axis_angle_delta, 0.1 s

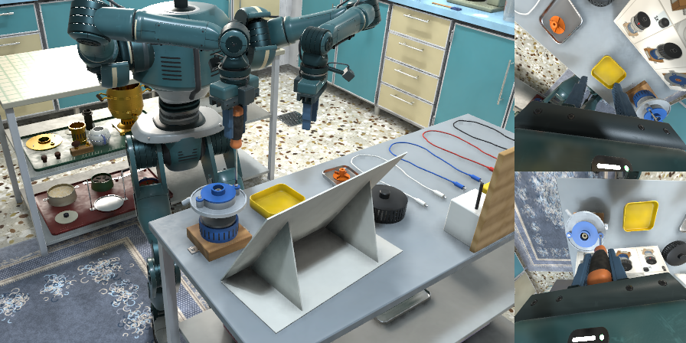R 454 -8 297, 1 0 -100, -41 91 0, 29. L 391 224 253, 0 0 -100, 70 -71 0, 46. Base. Camera 1437 -393 822, -78 35 -51, 40 92 2

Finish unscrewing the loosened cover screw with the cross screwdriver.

right position: -0.1 0.0 -0.2; rotation: -0.03 0.07 1.00 7.0; gripper: 0.0
left position: 0.0 0.0 0.0
base: 0.0 0.0 0.0
